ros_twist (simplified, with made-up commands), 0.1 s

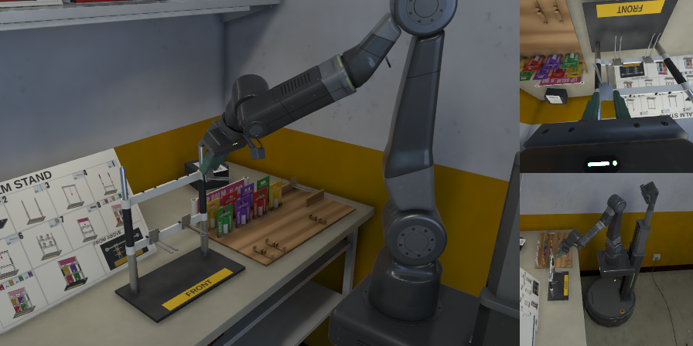R 514 113 281, 56 -1 -83, 3 100 1, 25. Base. Camera -225 885 708, 56 -73 -38, -79 -61 1

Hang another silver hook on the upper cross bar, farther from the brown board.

twist: {linear: {x: 0.041, y: 0.227, z: 0.028}, angular: {x: 0.01, y: -0.30, z: -0.08}}
gripper: {position: 0.000}
cmd_vel: {linear: {x: 0.000, y: 0.000}, angular: {z: 0.00}}
